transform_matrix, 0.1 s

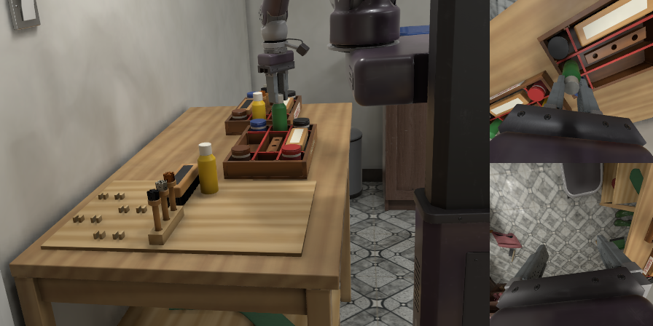R 312 -159 354, 0 0 -100, 0 100 0, 94. L 520 373 135, -2 0 -100, -74 67 1, 27. Base. Camera -994 297 480, 94 11 -33, 9 -99 -8
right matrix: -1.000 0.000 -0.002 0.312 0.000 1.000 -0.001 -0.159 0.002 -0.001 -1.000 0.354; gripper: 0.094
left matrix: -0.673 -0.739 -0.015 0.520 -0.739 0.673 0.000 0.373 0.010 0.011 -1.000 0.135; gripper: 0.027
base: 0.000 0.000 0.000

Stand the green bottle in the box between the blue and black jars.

left matrix: -0.673 -0.739 -0.012 0.520 -0.739 0.673 0.001 0.373 0.007 0.010 -1.000 0.120; gripper: 0.000
